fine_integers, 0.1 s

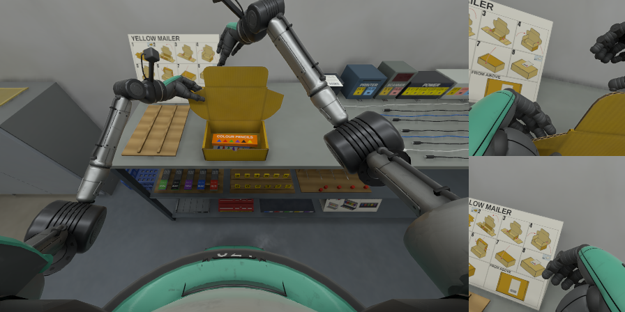R 676 46 1137, 18 50 -85, 98 0 21, 57, tips 15 11 125, 21 83 126, 4 83 125, -12 83 121, -27 86 110. L 606 118 1043, 15 -81 -57, -98 -18 -1, 20, tips 15 -28 124, 21 -63 125, 5 -63 125, -13 -65 122, -27 -67 109. Base. Head 0 50. Camera 102 0 1360, 59 0 -80, 0 -100 0
67647,4560,113711,-19319,-20524,-7449,5701,1520,1096,12456,2134,8283,12555,370,8311,12501,-1240,8338,12115,-2720,8558,10956,60554,11758,104262,18052,-15130,9519,2014,1477,-2772,12422,2064,-6272,12519,462,-6299,12455,-1273,-6468,12150,-2725,-6678,10913,0,0,0,-13,8741

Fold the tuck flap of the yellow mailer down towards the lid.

67656,4540,113703,-19315,-20523,-7447,5674,1522,1076,12455,2132,8299,12555,373,8314,12497,-1238,8354,12117,-2721,8478,10960,60668,10266,104518,16890,-16052,8906,2428,1487,-2655,12420,2067,-6637,12519,464,-6548,12478,-1231,-6700,12117,-2719,-6837,10946,1,6,0,7,8726
